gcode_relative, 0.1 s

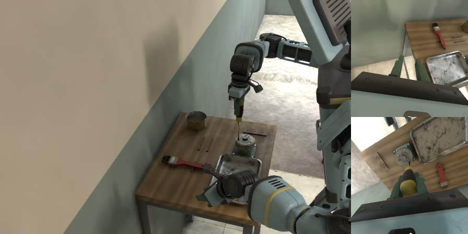R 408 -72 227, 1 0 -100, 21 98 1, 29. L 438 367 179, 64 -30 -71, -42 -91 1, 31. Base. Camera 209 1133 1053, 30 -76 -57, -94 -33 -7

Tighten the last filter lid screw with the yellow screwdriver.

T1 G91 G1 X-1.0 Y-1.0 Z0.0 A0.1 B0.0 C-12.2 S0.8
